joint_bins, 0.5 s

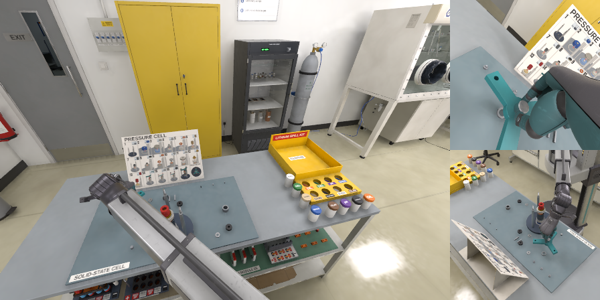R joints -58 96 221 -23 -67 41, 522 644 131, 0 0 -100, 94 35 0, 0, tips 15 37 121, 16 68 122, 7 32 71, -8 28 65, -17 31 56. Torso joints 609. Base. Camera 42 178 757, 82 4 -57, 5 -100 0

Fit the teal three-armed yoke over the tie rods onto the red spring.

146 152 74 181 128 31 0 128 128 128 128 128 128 128 128 128 128 129 127 128 128 128 128 128 128 128
